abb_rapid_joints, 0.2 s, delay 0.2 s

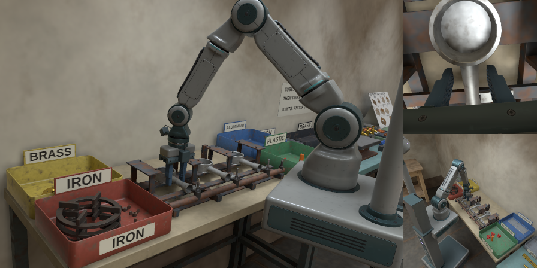R joints -1 42 9 114 -15 25 40, 516 63 22, 0 -1 -100, -32 -95 1, 44. Torso joints 574. Base. Camera -30 960 470, 44 -86 -26, -87 -48 9
MoveAbsJ [-0.9,42.1,8.9,113.9,-15.1,24.9,39.7], vmax, fine, tool0;
g_MoveTo 44.0;
Set_torso [573.7];
Set_base [0.0,0.0,0.0];

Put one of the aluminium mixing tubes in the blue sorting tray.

g_MoveTo 0.0;
